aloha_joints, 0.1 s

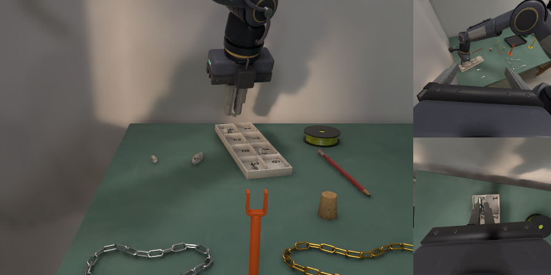R joints -7 67 -12 51 13 54 109, 680 -96 877, 14 34 -93, 92 -40 -1, 8. L joints -26 -7 -6 122 41 30 99, 399 33 1198, 47 -74 -48, -87 -49 -11, 110. Torso joints 537. Camera 121 -756 1143, 56 75 -36, 80 -60 0
[-0.454, -0.116, -0.113, 2.126, 0.719, 0.522, 1.729, 1.00, -0.129, 1.172, -0.205, 0.893, 0.226, 0.950, 1.896, 0.08, 0.537]

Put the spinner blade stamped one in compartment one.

[-0.454, -0.117, -0.113, 2.127, 0.719, 0.522, 1.728, 1.00, -0.106, 1.272, -0.216, 0.713, 0.230, 1.008, 1.931, 0.05, 0.537]
